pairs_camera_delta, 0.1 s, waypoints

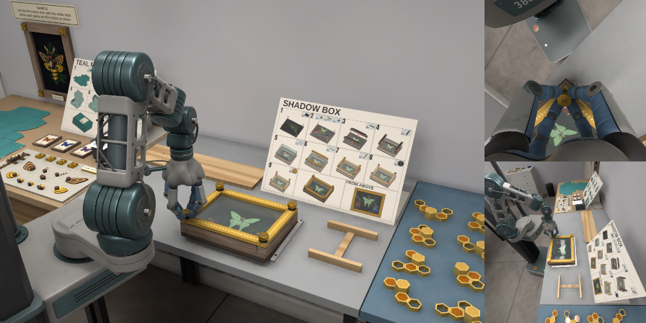R -153 135 1340, 2 92 39, 49 -35 80, 18, tips 0 -20 157, 18 0 157, 0 16 156, -18 0 157. Base. Camera 846, -4 -87 -48

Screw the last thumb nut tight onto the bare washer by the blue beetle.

position x=+0 y=-2 z=-2 rotation rx=-1.1 ry=+0.3 rz=+0.0 grip=-14 thumb thumb_x=+0 thumb_y=+25 thumb_z=-14 index index_x=-37 index_y=+0 index_z=-26 middle middle_x=+0 middle_y=-34 middle_z=-24 ring ring_x=+37 ring_y=+0 ring_z=-26 | base forward=+0 left=+0 turn_left=+0.0
